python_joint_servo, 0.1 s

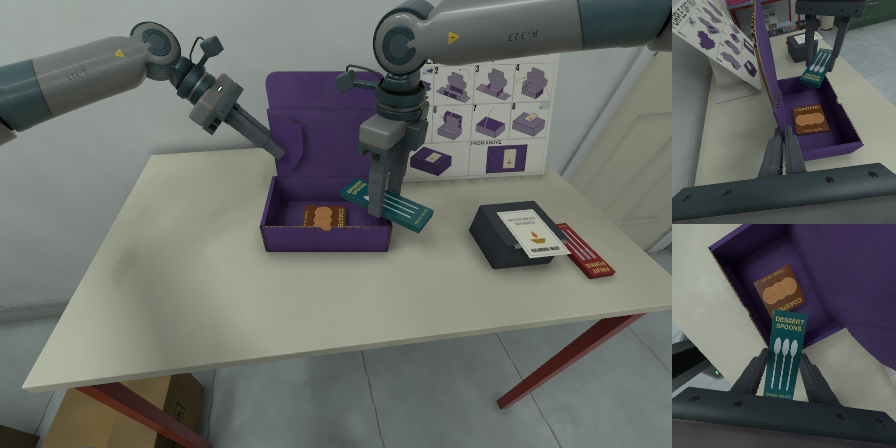R joints 117 14 -109 97 -65 76 13, 567 -1 120, 0 -1 -100, 89 -46 0, 55. L joints 97 55 -90 90 -52 65 -54, 662 227 142, 10 -70 -70, -99 -14 0, 5. Torso joints 549. Base. Head 10 45. Camera 136 15 477, 70 12 -71, 17 -99 0
right.servo_j([2.046, 0.243, -1.906, 1.695, -1.129, 1.332, 0.224])
right.gripper.move(0.055)
left.servo_j([1.686, 0.966, -1.576, 1.575, -0.899, 1.136, -0.937])
left.gripper.move(0.005)
torso.move(0.549)
base.move(0.000, 0.000, 0.000)
head.move(0.171, 0.779)

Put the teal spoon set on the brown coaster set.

right.servo_j([1.986, 0.100, -1.840, 1.518, -1.146, 1.381, -0.146])
right.gripper.move(0.045)
left.servo_j([1.687, 0.966, -1.576, 1.576, -0.901, 1.135, -0.937])
left.gripper.move(0.004)
head.move(0.173, 0.780)
